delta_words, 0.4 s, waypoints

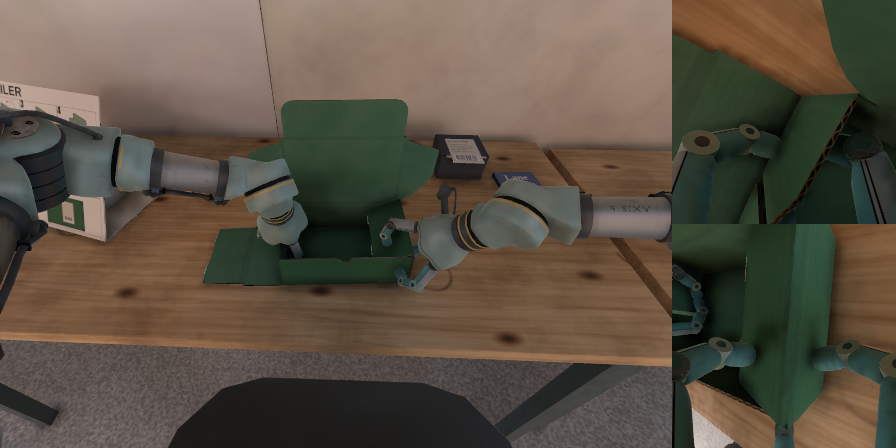R 119 472 392, -51 78 36, 68 62 -38, 53, tips 0 -35 137, 28 18 134, -30 18 135. L -101 517 473, 1 93 38, 51 -33 80, 1, tips 0 7 131, 11 -5 132, -6 -3 130. Base. Head 2 45. Camera 523, 0 70 71, 100 0 0

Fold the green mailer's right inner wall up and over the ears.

R down 11 away 1 cw 3 tipright 5 close 17t500503499i496494498m506498499 L left 1 down 13 near 1 tipleft 1 close 1t500495496i489505494m505502496 B500500500 E500500
